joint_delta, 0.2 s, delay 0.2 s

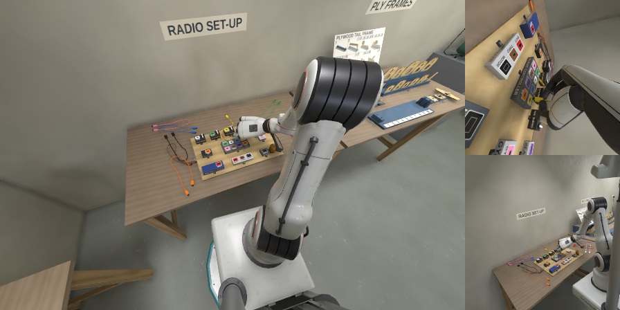R joints 29 18 125 -82 -65 8, 598 -72 65, 68 0 -74, 8 99 7, 0, tips 23 57 154, 26 79 156, 9 64 89, -15 61 80, -31 59 72. Torso joints 508. Base. Camera 12 138 715, 57 -14 -81, -25 -97 0

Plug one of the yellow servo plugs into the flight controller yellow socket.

R500465497477491547500t505522487i504479487m500500500r500500500l501499500
